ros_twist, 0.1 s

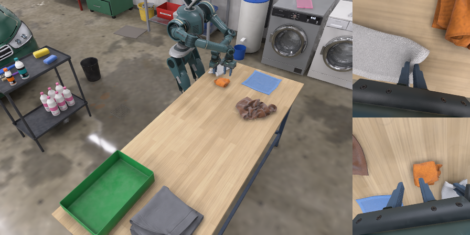R 532 -209 144, 1 0 -100, -100 -1 -1, 37. L 351 -87 22, 0 6 -100, -7 -100 -6, 10. Base. Camera 1280 -1814 1350, -45 56 -69, 80 60 -4

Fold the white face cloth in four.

right_twist: {linear: {x: 0.000, y: 0.000, z: 0.000}, angular: {x: 0.00, y: 0.00, z: 0.00}}
right_gripper: {position: 0.037}
left_twist: {linear: {x: 0.002, y: 0.013, z: 0.047}, angular: {x: -0.21, y: 0.01, z: 0.03}}
left_gripper: {position: 0.005}
cmd_vel: {linear: {x: 0.000, y: 0.000}, angular: {z: 0.00}}
